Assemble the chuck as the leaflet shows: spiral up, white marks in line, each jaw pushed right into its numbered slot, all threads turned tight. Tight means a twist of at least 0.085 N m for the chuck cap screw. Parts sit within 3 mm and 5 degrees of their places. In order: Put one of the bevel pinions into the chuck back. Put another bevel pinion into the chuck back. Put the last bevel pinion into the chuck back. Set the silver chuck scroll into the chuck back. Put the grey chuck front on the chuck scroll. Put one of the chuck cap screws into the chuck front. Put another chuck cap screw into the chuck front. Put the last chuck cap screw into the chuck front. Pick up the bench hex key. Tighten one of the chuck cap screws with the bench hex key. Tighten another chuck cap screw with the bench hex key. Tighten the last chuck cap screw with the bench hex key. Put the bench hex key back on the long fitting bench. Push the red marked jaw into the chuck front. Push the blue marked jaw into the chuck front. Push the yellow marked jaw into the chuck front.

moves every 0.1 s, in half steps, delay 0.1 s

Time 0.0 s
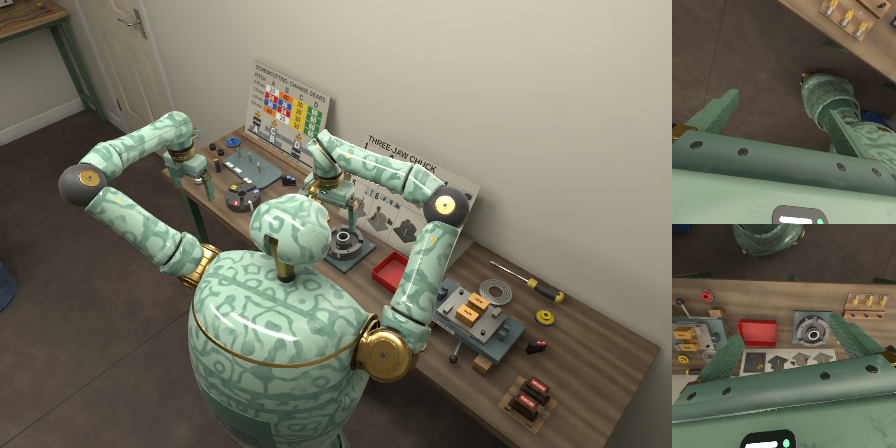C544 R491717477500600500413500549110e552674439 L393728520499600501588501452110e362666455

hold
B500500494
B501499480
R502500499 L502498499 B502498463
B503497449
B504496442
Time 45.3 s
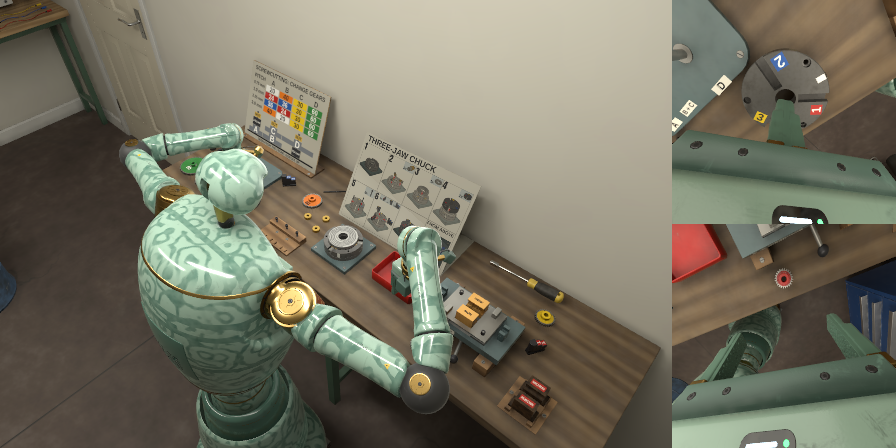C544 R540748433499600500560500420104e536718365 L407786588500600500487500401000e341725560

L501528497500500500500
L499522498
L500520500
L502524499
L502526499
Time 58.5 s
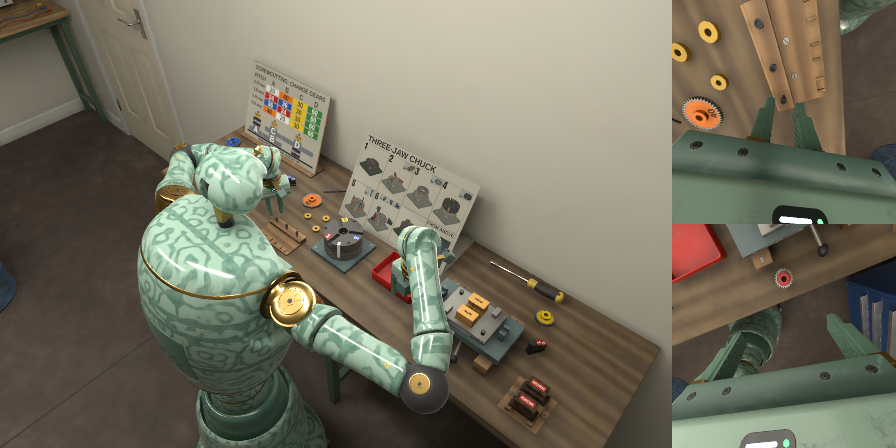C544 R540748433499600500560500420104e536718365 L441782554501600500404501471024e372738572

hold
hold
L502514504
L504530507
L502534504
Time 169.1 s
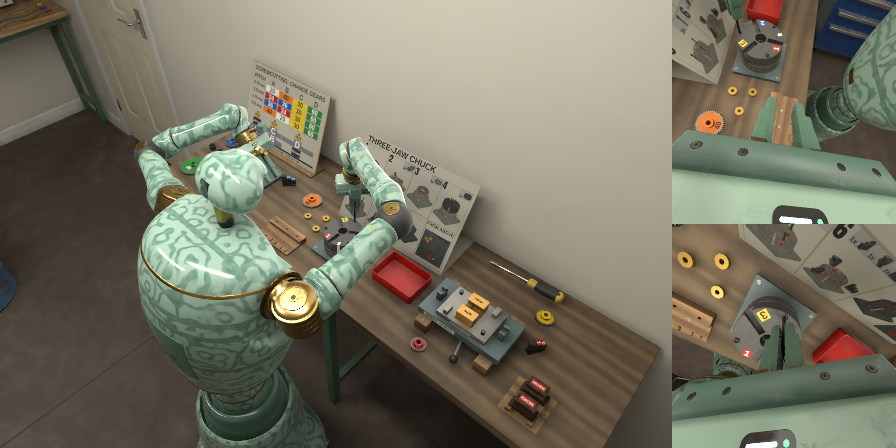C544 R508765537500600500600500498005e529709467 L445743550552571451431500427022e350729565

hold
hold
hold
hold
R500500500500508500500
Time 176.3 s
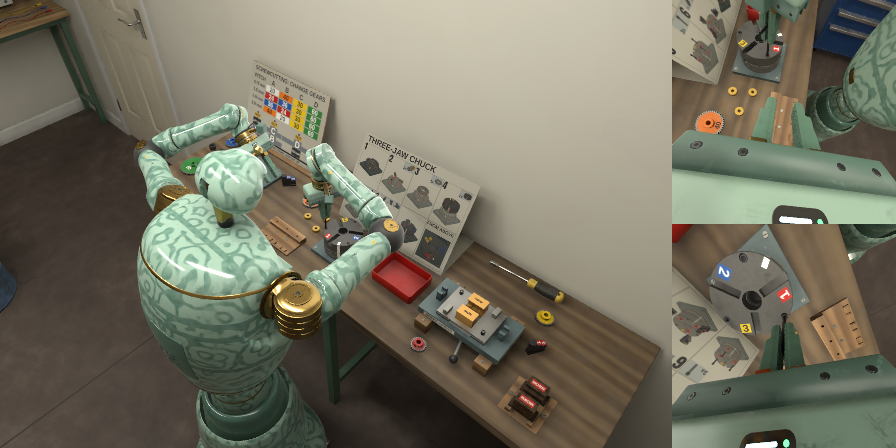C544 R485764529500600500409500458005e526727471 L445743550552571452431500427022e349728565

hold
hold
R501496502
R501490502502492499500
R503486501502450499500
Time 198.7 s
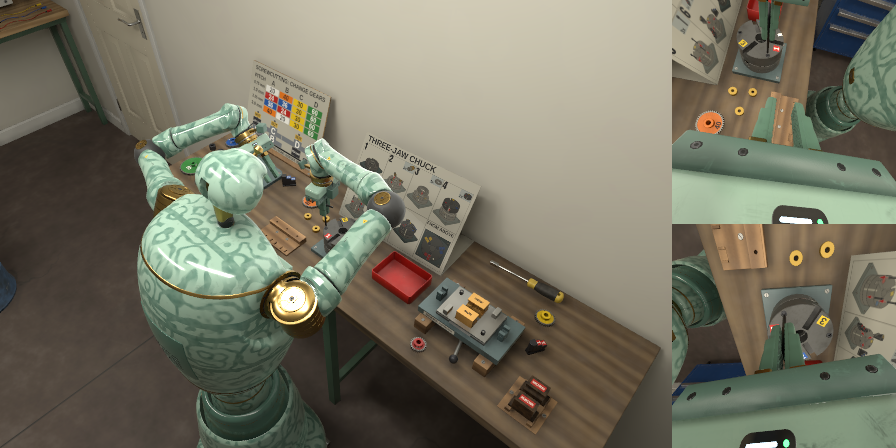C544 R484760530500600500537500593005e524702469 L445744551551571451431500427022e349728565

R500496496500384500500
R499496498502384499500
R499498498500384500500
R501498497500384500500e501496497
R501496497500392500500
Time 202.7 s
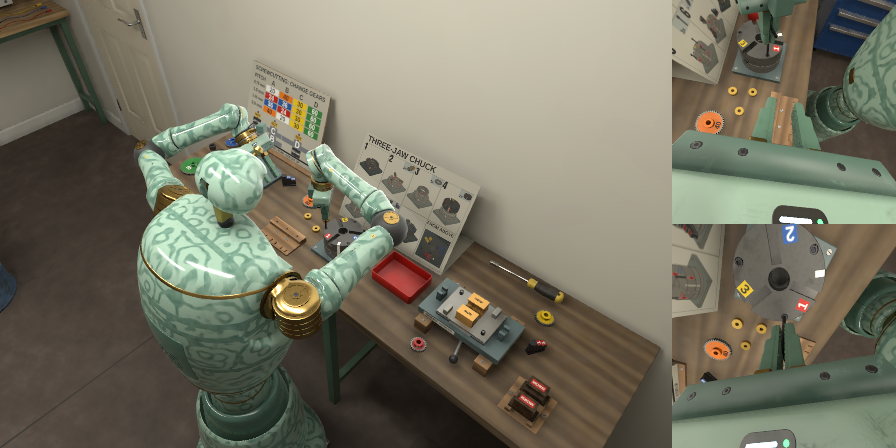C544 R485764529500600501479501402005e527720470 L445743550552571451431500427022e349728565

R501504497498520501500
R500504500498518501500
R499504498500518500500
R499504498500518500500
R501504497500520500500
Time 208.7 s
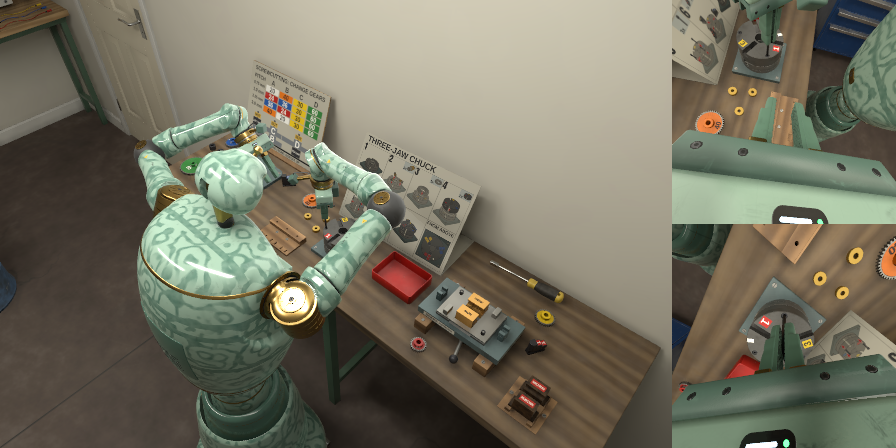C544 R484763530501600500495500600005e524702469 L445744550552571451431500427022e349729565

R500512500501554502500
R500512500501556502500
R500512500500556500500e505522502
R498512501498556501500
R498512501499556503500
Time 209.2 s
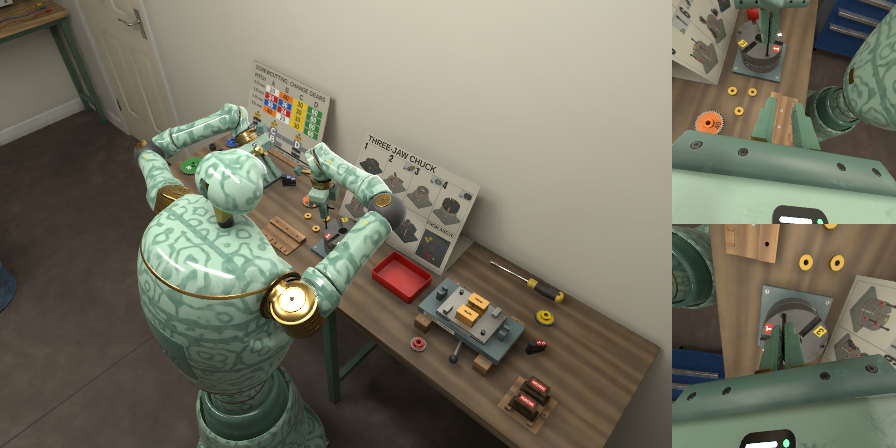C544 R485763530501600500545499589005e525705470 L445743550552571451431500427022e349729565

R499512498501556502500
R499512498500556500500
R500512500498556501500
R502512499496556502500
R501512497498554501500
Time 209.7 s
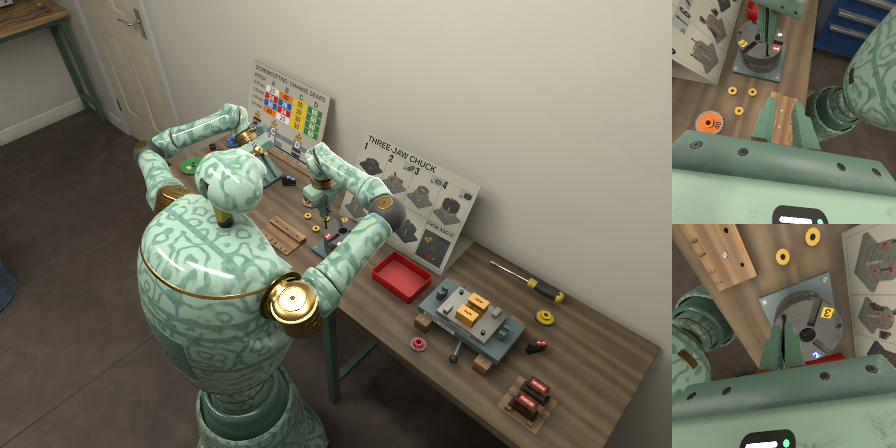C544 R485763530501600501581499559005e525706470 L444743550552571452431500427022e349729565

R501512497500556500500
R502504499500556500500
R502504499498556501500
R502504499498556501500
R502504499499556498500
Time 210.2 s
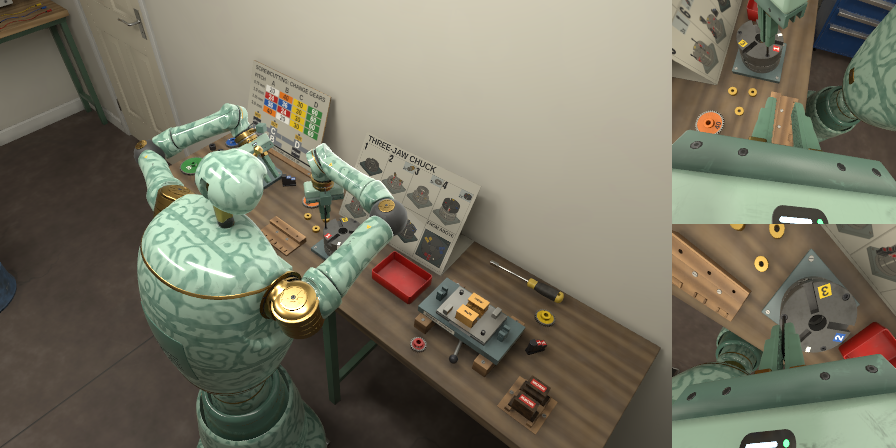C544 R485764530500600500599500511005e526709470 L445743550552571451431500427022e349729565

R502504499499554498500
R500500500500486500500
hold
hold
hold
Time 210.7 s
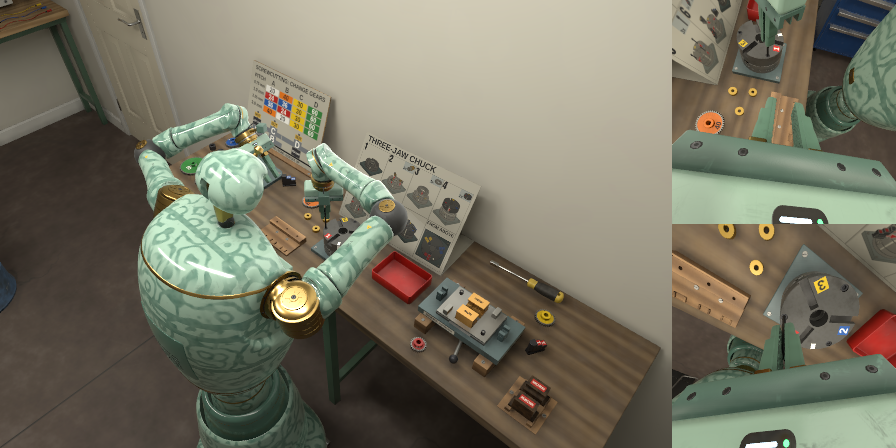C544 R485764530500600500600500502005e526709470 L445744550551571451431500427022e349729565

hold
R500500500500508500500
R500500500500516500500
R500500500500518500500
R500500500500518500500
R500500500502520499500
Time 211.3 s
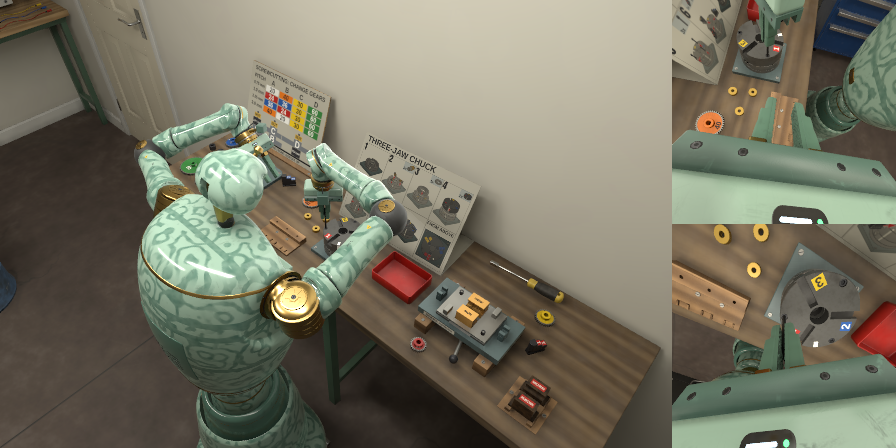C544 R485764530500600500600500492005e526710470 L445743550552571451431500427022e349729565

R500500500502520499500
R500500500500494500500
hold
hold
hold
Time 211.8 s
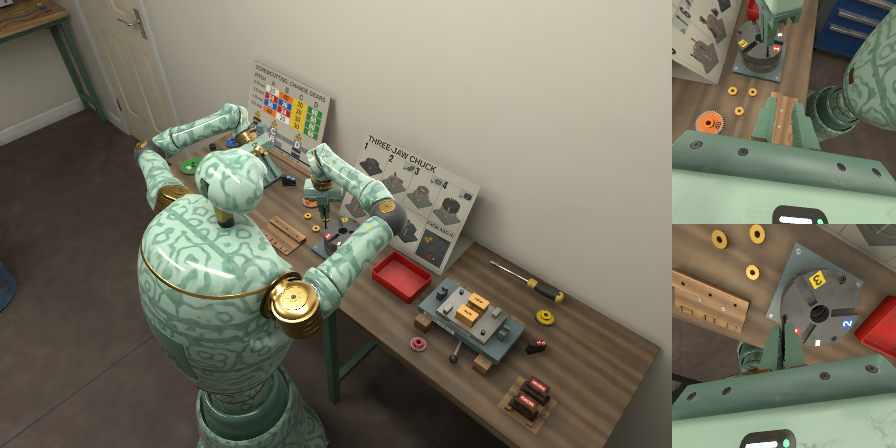C544 R485764530500600500599500489005e526710470 L445743550551571451431500427022e349729565

hold
R499494498
R499484498
R503464496499494498500
R505444493499484494500
R508458489501456486500
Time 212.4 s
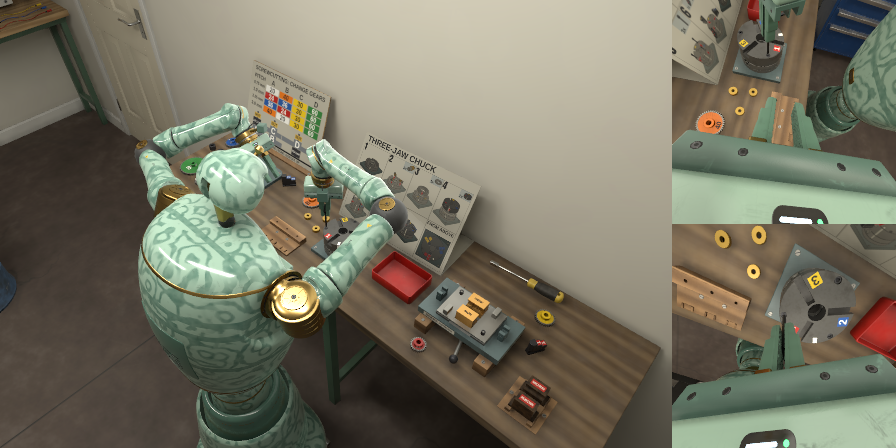C544 R485758530502600500600498495005e525705469 L445743550552571451431500427022e349728565

R510484490504430477500
R512496493507418476500
R510494492510416476500
R510494492513416479500
R508494493517416481500
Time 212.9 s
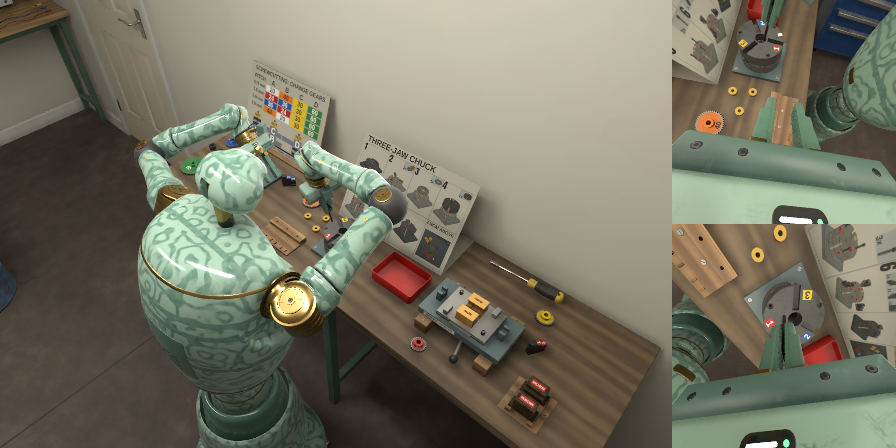C544 R488755528519597516574475562005e526696465 L445743550552571451431500427022e349729565

R506494494521416484500
R503494494523418487500
R500494491526418493500
R495494491526416497500 L504498495500500500503
R495492491525416500500 L527500483
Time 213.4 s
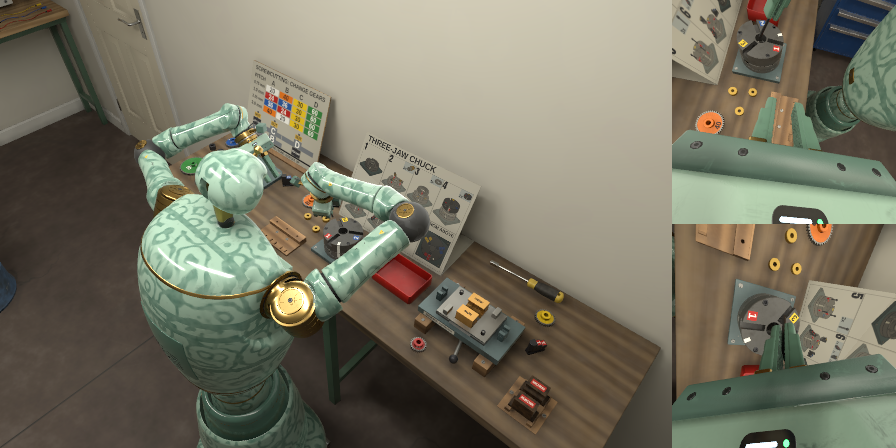C544 R489754527507589545513454588005e536697453 L445743550552571451431500427022e349728565

R494492489527418503500 L555502467
R493492488528418510500 L581502453
R495492487525420512500 L596502443
R496490489520432512500 L599510439
R495492491513448511500 L593518440
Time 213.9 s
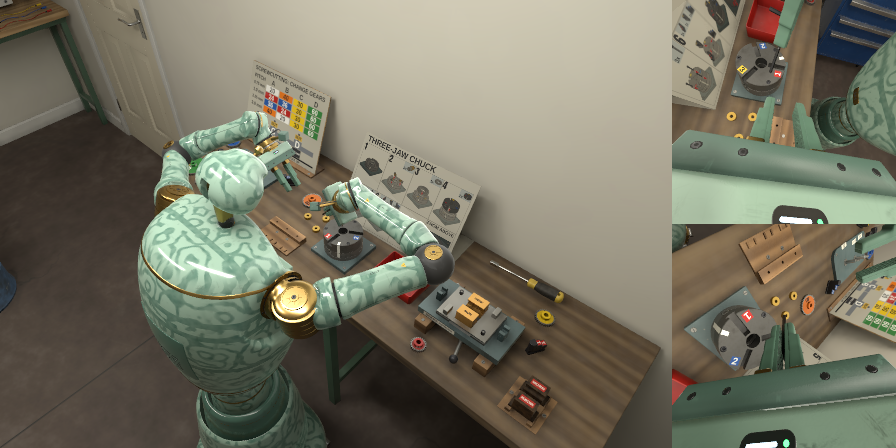C544 R488752523458574553453433558005e549714433 L467745537551571451431500428025e374736573

R496496493507472508500 L569526451
R498498496504490503500 L544530464
L519520480
L503506494
hold
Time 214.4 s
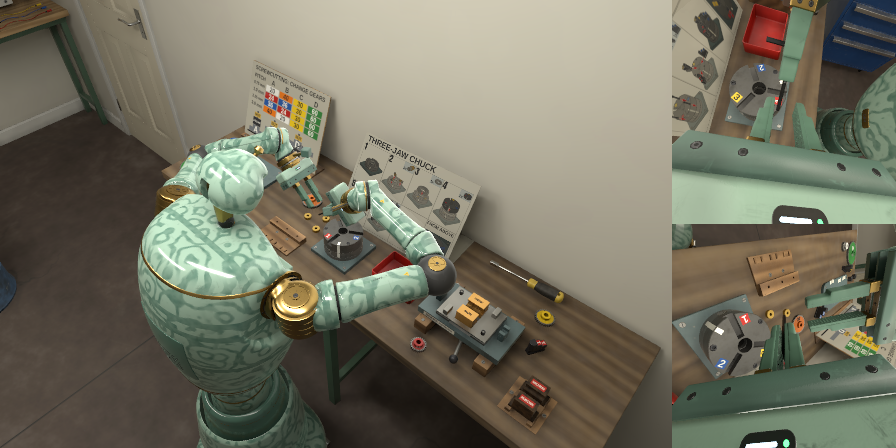C544 R487751522449571549448429549005e550717431 L478751529551571451431500427025e386740573

R500500500
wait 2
L512512493
L525524487
L527528483
L520526482
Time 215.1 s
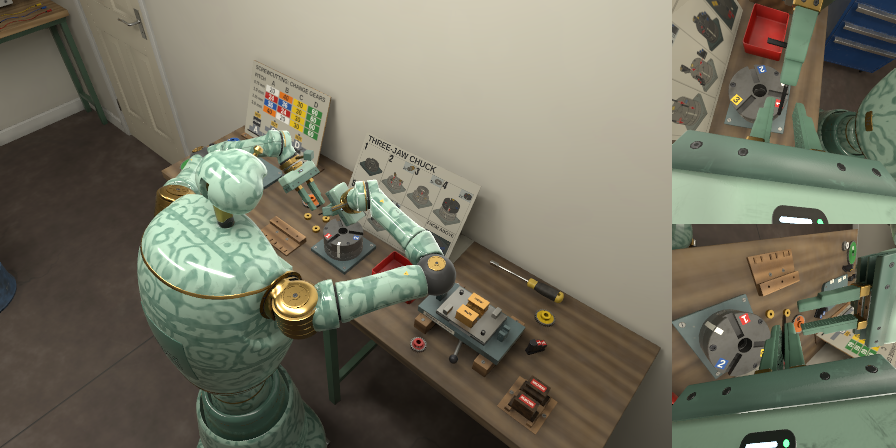C544 R487752523449571549448430549005e550717432 L481753528551571451431500427025e388742572

L509514488
hold
hold
L500500500500500500475
hold
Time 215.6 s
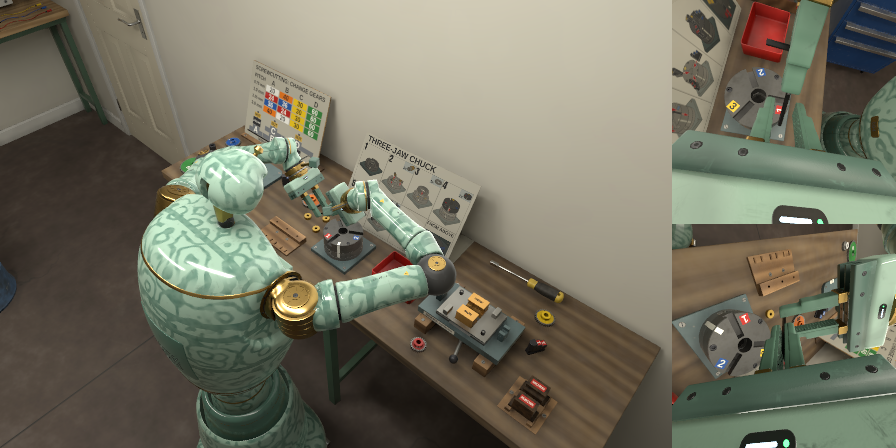C544 R487752523449571549448430549005e550717432 L483757526551571451431500427023e391745571

hold
hold
hold
hold
R499498498500500500519
hold
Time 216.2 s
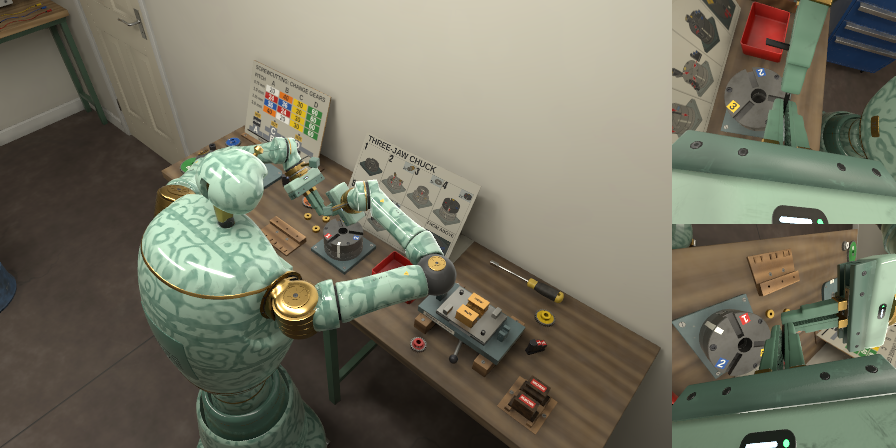C544 R487752523449571549448430549005e550717432 L483757526551571451431500428005e391745571

hold
hold
R507488492
R522470479499500498500
R539458455496504497500
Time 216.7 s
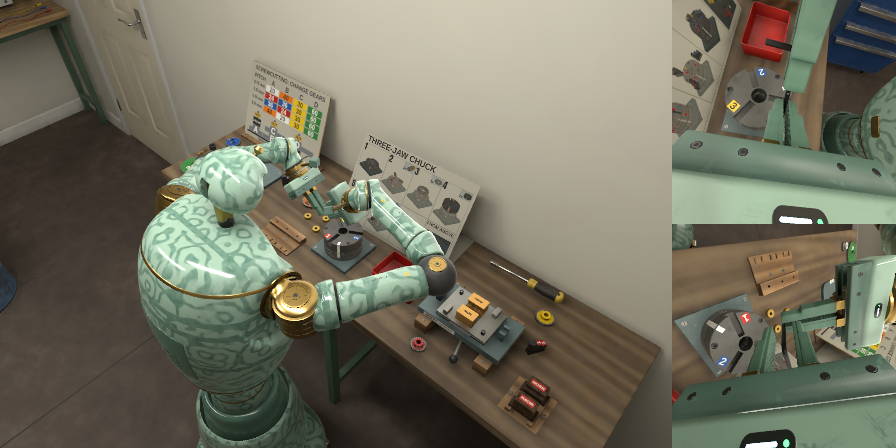C544 R489750521449571549448430549024e550717431 L484757526551571451431500427005e391745571

R554456432492510493500
R560470414487516489500 L501504513504496503500
R562492405481522483500 L502516545510486510500
R562508397478526480500 L504528578515476519500
R563512395474526482500 L506536602519468526500
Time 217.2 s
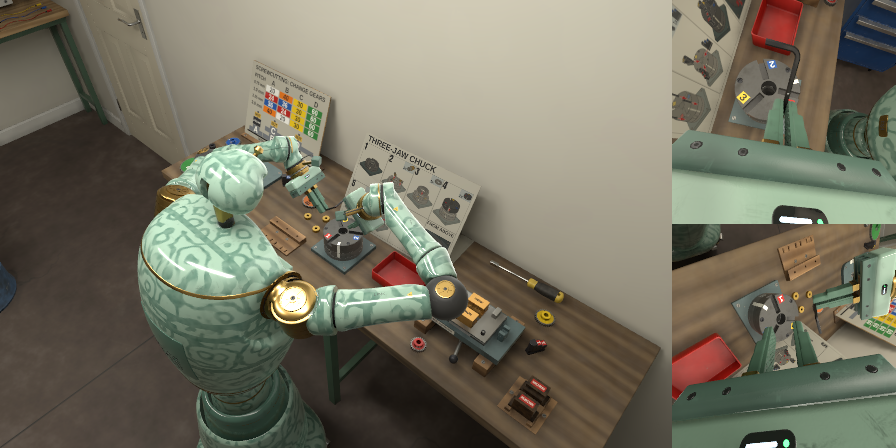C544 R504742500464581547450441563024e551710410 L484760533551576458437500423005e391743572

R561512396473526485500 L506542615521464530500
R561512396473528485500 L505544621520462532500
R562512393472528486500 L505544621518462536500
R561512391470528487500 L504542619515462535500
R561510391470528487500 L502540620513462536500
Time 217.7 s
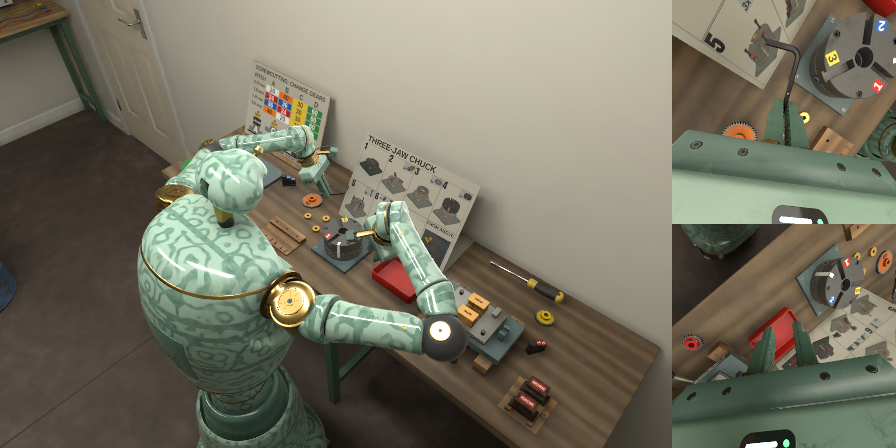C544 R523746468488595530466467588024e545710382 L485773568531594489469499405005e398735573

R559508392469528490500 L501540618511462537500
R558508393470528491500 L502544611509464536500
R559508392470528491500 L502552604508464535500
R552508403471524493500 L501554577506474527500
R539506426477518496500 L500552537504488511500
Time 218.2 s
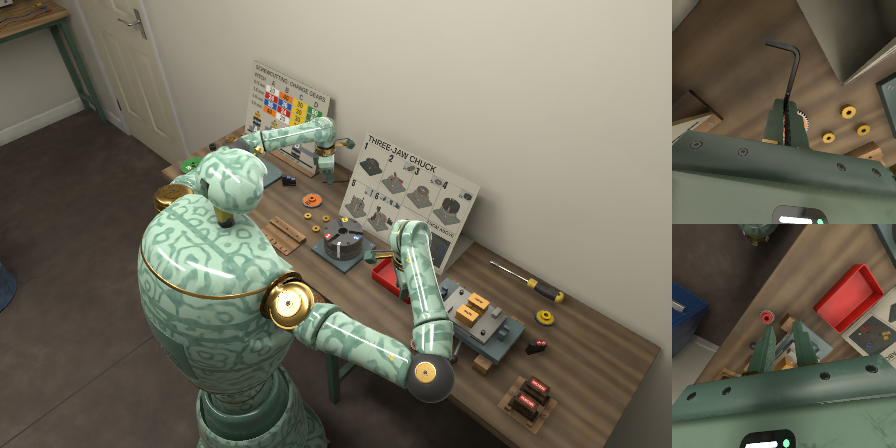C544 R538748439499600507488493599024e537716367 L485786595501600499501499400005e418732568

R522502453485512497500 L499548510
R509500479 L497544504
L499534503500500500500
L501524502
L502514499
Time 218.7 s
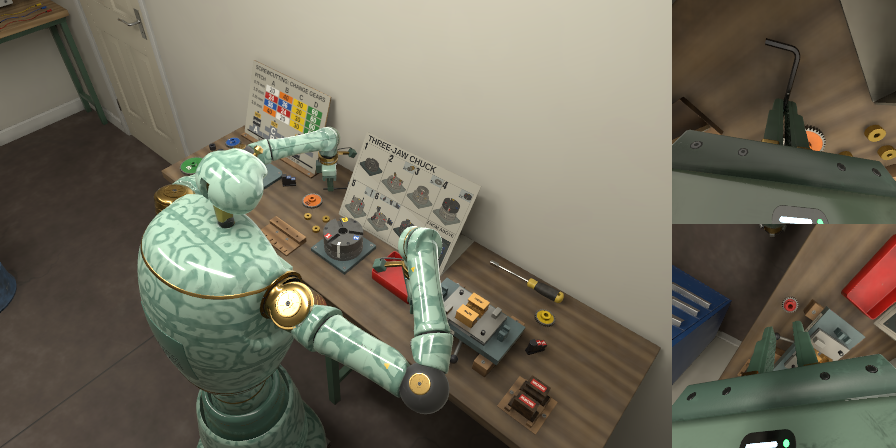C544 R541748433500600500493500600024e536718364 L485796597500600500503500400005e420737566

L500510500
L500510500
L500510500
L500506500
hold
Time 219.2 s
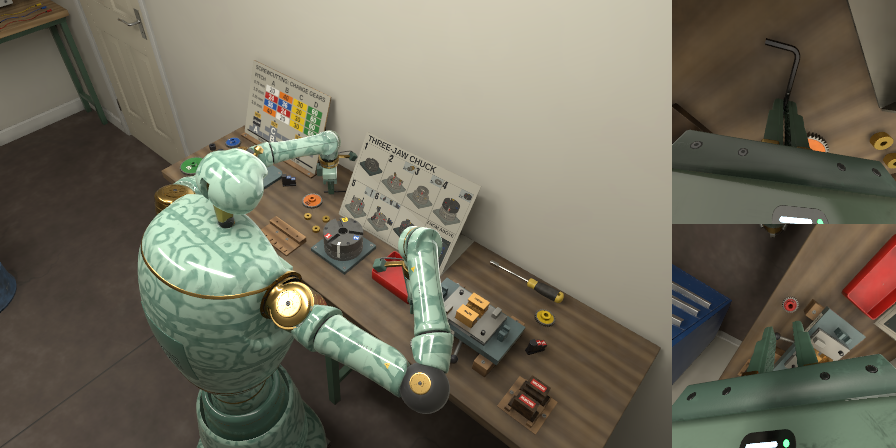C544 R541748433500600500493500600024e536718365 L485799597500600500502500400005e421738565

L499500498
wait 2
L498500501500500500513
hold
L499500498
hold
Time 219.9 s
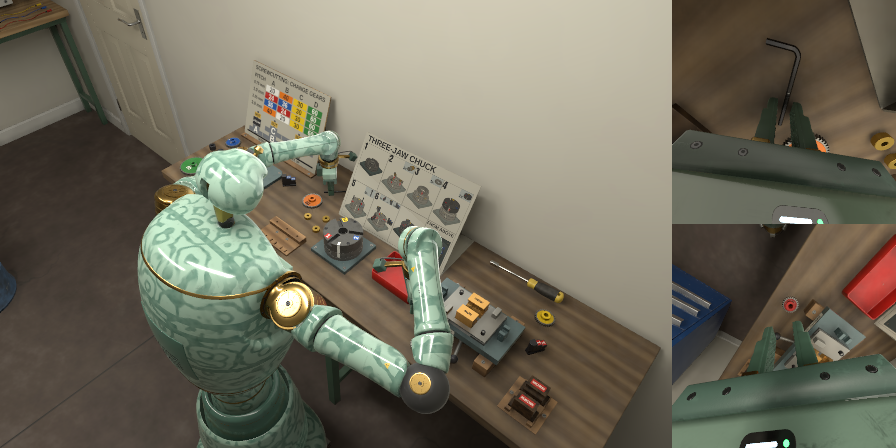C544 R541748433500600500493500600024e536718365 L485799597500600500502500400018e421738565

L499484498
L497454499
L483426494
L458412482
L430416472
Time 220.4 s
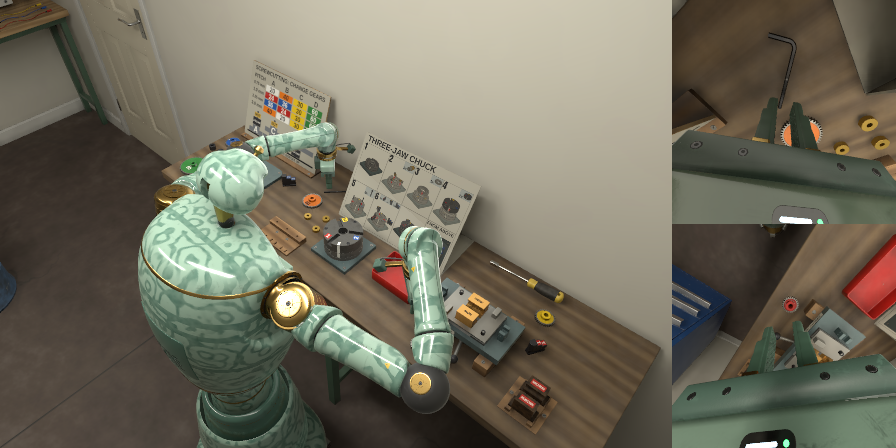C544 R541748433500600500493500600024e536718365 L481785596501600501502501400018e414733570

L407432464
L397448458
L394454456
L393454454
L391452455
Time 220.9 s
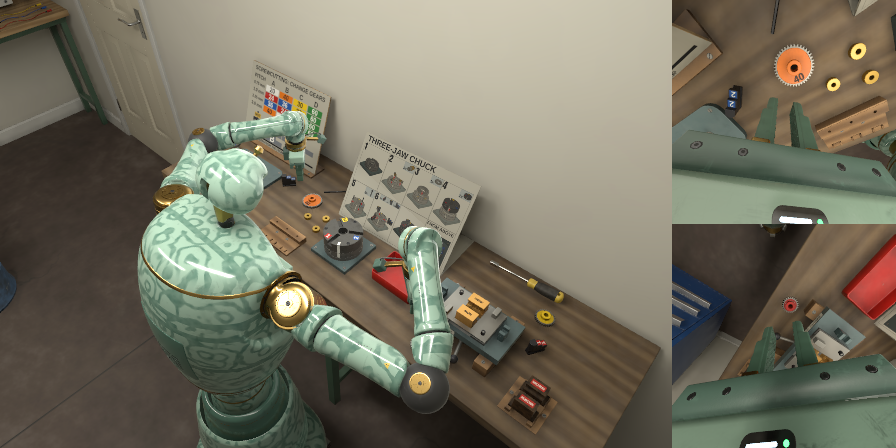C544 R541748433500600500493500600024e536718365 L458771586501600502502502400018e389726575

L392452457497500504500
L394454456
L394454456
L392452457
L394452456
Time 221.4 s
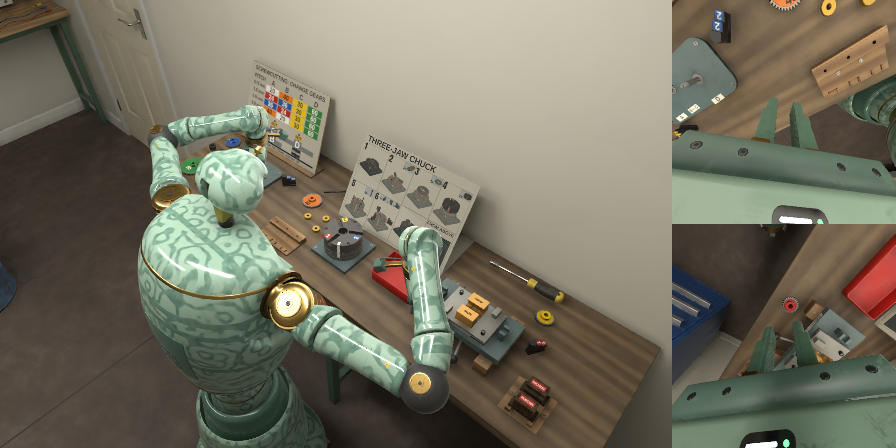C544 R541748433500600500493500600024e536718365 L426757573501600501502501400018e356718568

L396454457
L409460463
L430470472
L456482483
L482492492
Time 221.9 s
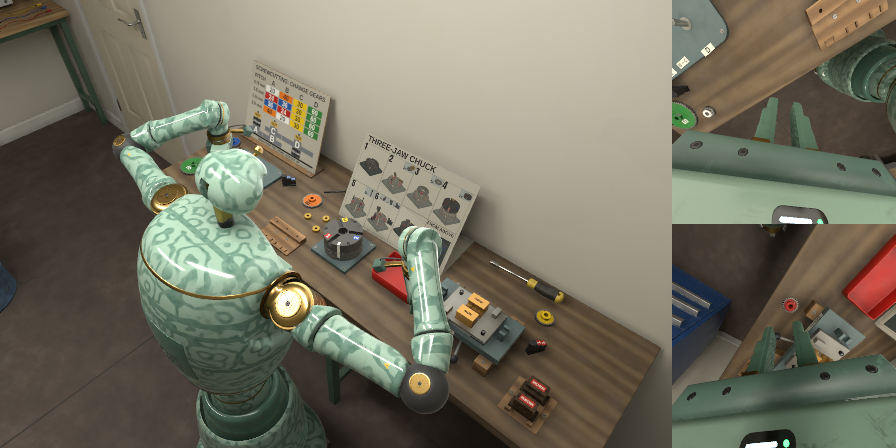C544 R541748433500600500493500600024e536718365 L405748564501600501502501400018e338718557

hold
hold
hold
B501496500
B503486500
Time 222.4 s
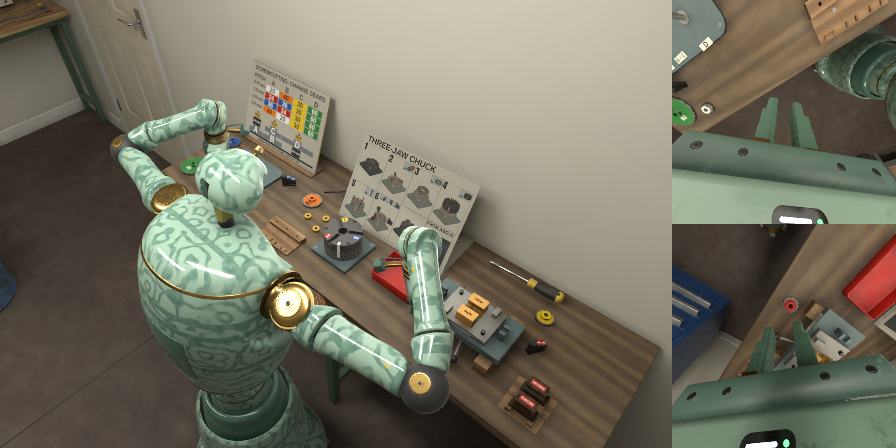C544 R541748433500600500493500600024e536718364 L405748564501600500502500400018e338718557

L502498499 B506471500
B509458500
B511450500
B512447500
B511450501
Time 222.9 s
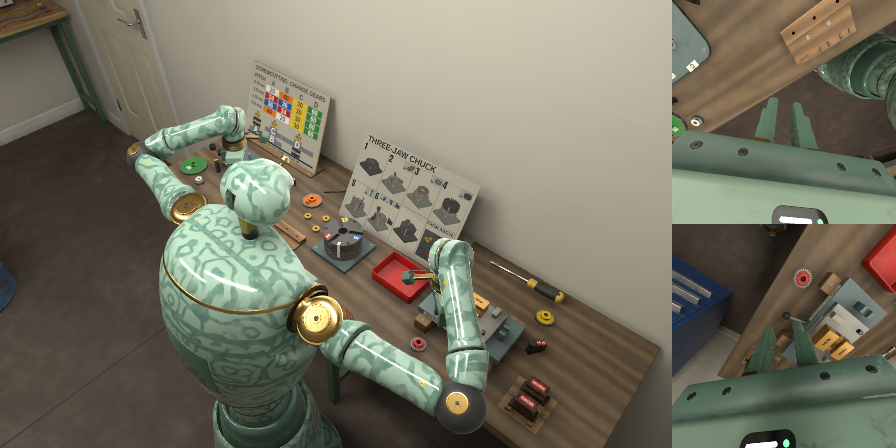C544 R559748422500600500493500600024e551718355 L422747553500600500502500400018e352718548

B510457501
B507468500
B504482500
hold
hold
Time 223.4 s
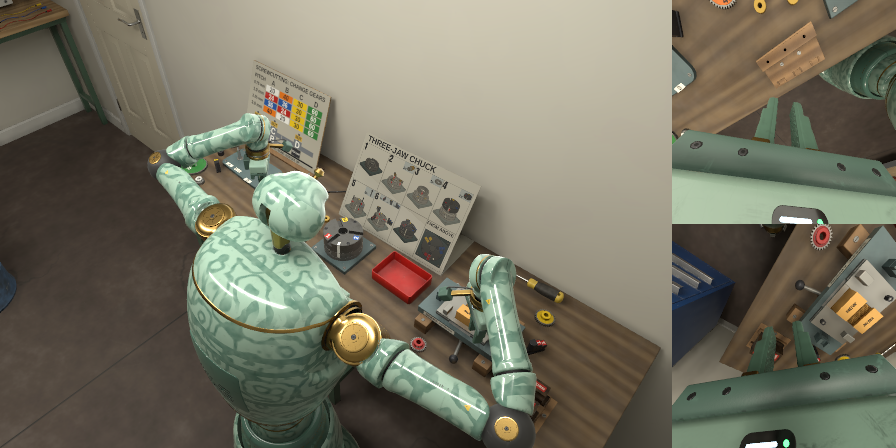C544 R575749413500600500493500600024e569718345 L438747544500600500503500400018e370718537

hold
hold
hold
hold
hold
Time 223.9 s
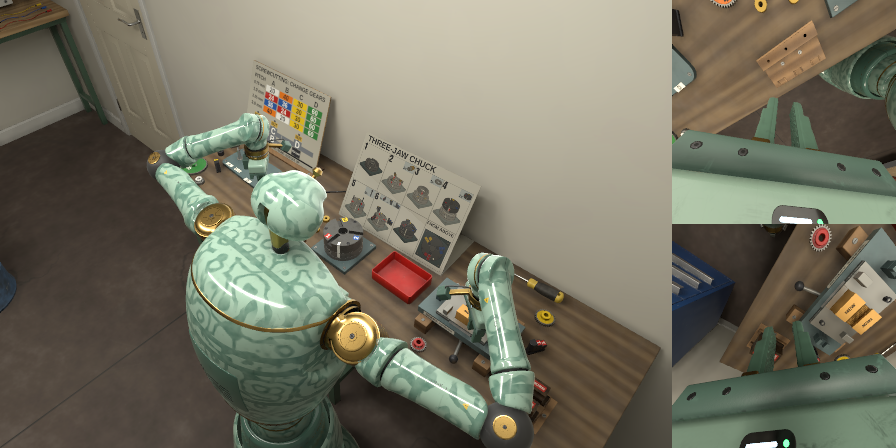C544 R574748413500600500493500600024e569718345 L437747544500600500503500400018e370718537

R523512508500518500540
R551526518500538500540
R574540526500554500532
R590546531502566499500
R598550533502570499500
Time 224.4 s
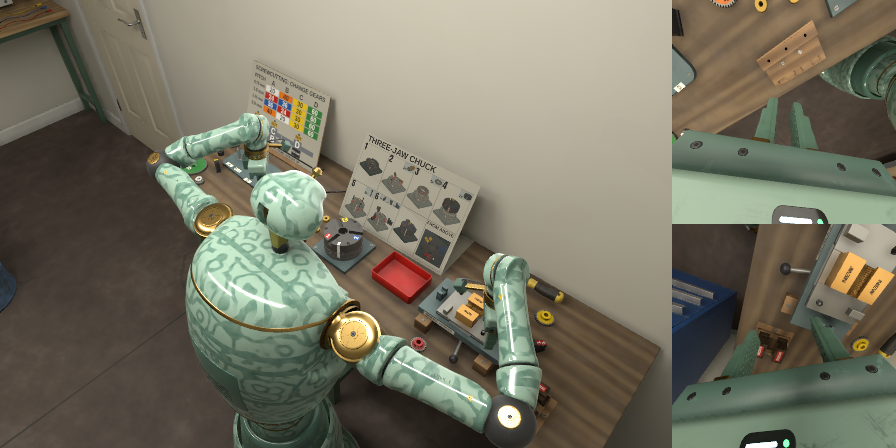C544 R589756418500600500531500595066e572717349 L437747544500600500503500400018e370718537

R598552533502572499500
R599552535501572497500
R601552534501572497500
R598550533501572497500
R593550531501568497500
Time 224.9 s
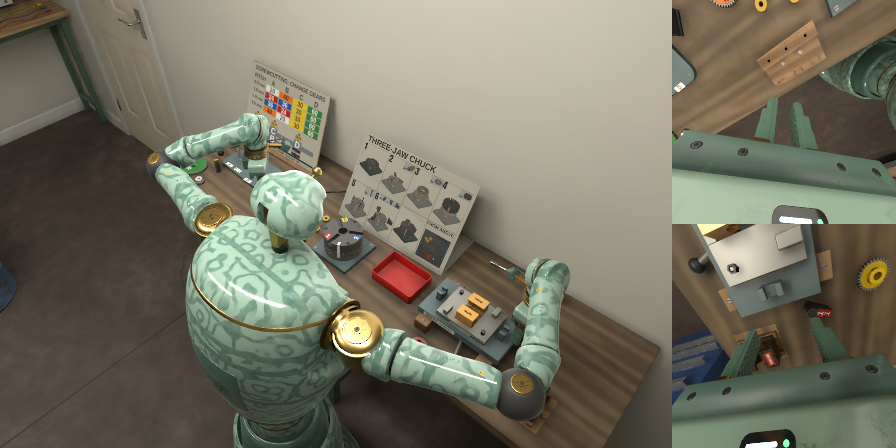C544 R615771427499600500584501555066e580718364 L437747544500600500503500400018e370718537

R567546522501548497500
R539538513501528497500
R516520505501514497500
R505506502
hold
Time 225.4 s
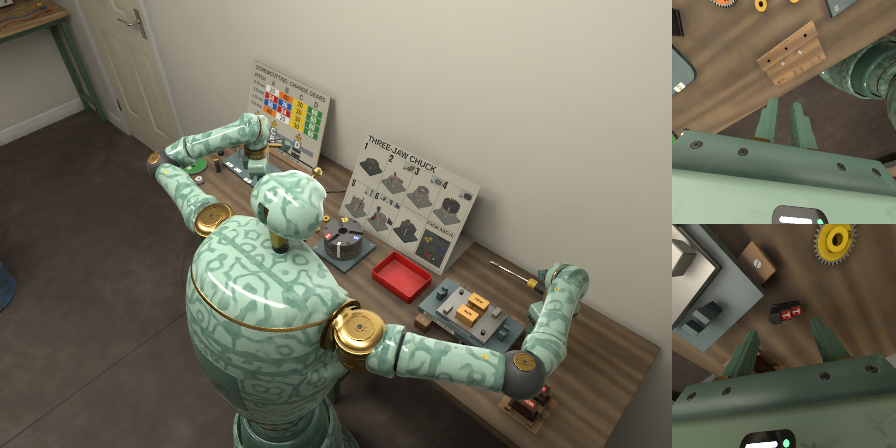C544 R625779431500600500595500531066e582721372 L437747544500600500503500400018e370718537

hold
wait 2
R499516503502504499500
R500536504502510499500
R501544502
R500544500500504500500
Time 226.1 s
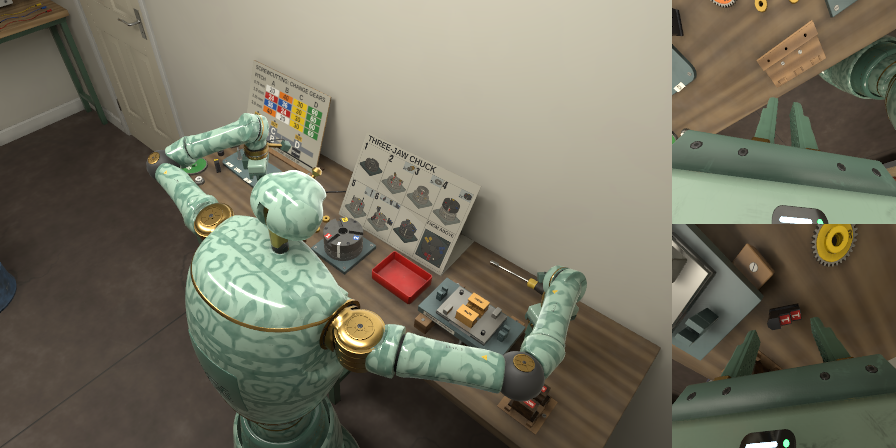C544 R626783431501600500596499528066e582723372 L437747544500600500503500400018e370718537

R498542501
R498536501
R500520500
R501506497
R499500498
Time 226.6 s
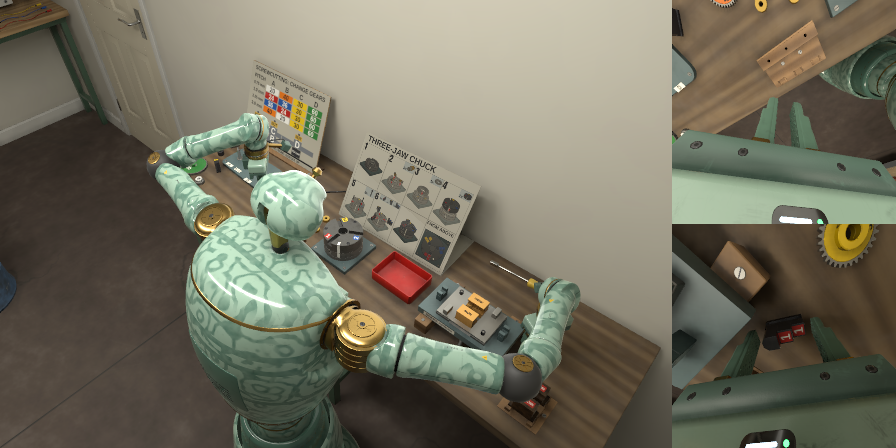C544 R626793432500600500596500527066e583726373 L437747544500600500503500400018e370718537

hold
hold
R500500500500500500460
R500498500500500500460
R499498498500500500460
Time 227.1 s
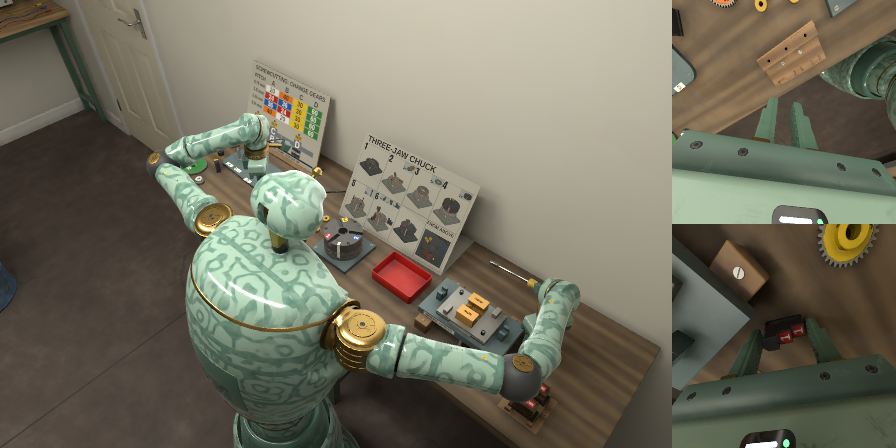C544 R626793431501600500596499527050e583726374 L437747544500600500503500400018e370718537

R499498498500500500490
R500498500500500500490
R500498500500500500490
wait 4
R499466498e500480496
R496430497500502500500
R481402499500508500500
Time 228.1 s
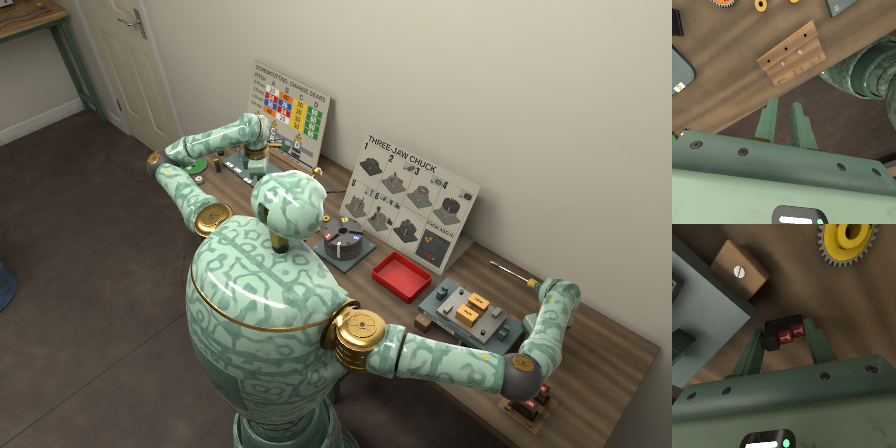C544 R626789431501600500596499526050e582723372 L437747544500600500503500400018e370718537

R461394496500522500500
R426414490501552502500
R395440487501580502500
R379456484500590500500
R377462483499590503500
